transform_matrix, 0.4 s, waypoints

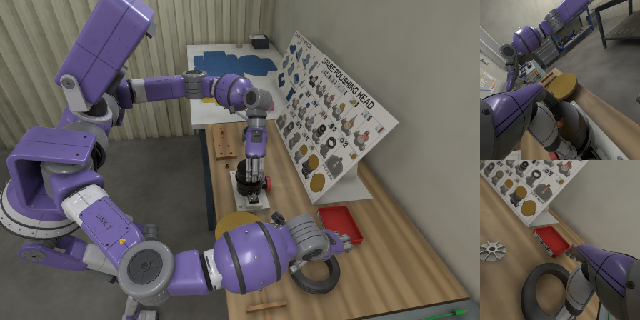R 647 -366 55, -1 3 -100, 94 34 0, 96, tips 15 -35 108, 21 128 108, 4 129 110, -12 129 106. L 533 -55 105, -1 0 -100, 18 98 0, 80, tips 16 0 125, 21 -95 126, 4 -95 125, -12 -91 121. Base. Camera 369 -699 703, 15 75 -65, 98 -17 3
right matrix: -0.339 0.941 -0.014 0.647 0.940 0.339 0.031 -0.366 0.034 -0.002 -0.999 0.055; gripper: 0.096; thumb: 0.015 -0.035 0.108; index: 0.021 0.128 0.108; middle: 0.004 0.129 0.110; ring: -0.012 0.129 0.106
left matrix: -0.984 0.181 -0.007 0.533 0.181 0.984 0.001 -0.055 0.007 0.000 -1.000 0.105; gripper: 0.080; thumb: 0.016 0.000 0.125; index: 0.021 -0.095 0.126; middle: 0.004 -0.095 0.125; ring: -0.012 -0.091 0.121
base: 0.000 0.000 0.000

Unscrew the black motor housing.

right matrix: -0.338 0.941 -0.014 0.647 0.940 0.339 0.031 -0.366 0.034 -0.003 -0.999 0.055; thumb: 0.015 -0.035 0.107; middle: 0.004 0.128 0.110; ring: -0.012 0.129 0.107
left matrix: -0.817 -0.577 0.000 0.533 -0.577 0.817 -0.002 -0.055 0.001 -0.002 -1.000 0.104; gripper: 0.065; thumb: 0.017 -0.031 0.124; index: 0.021 -0.078 0.127; middle: 0.004 -0.085 0.125; ring: -0.012 -0.090 0.121
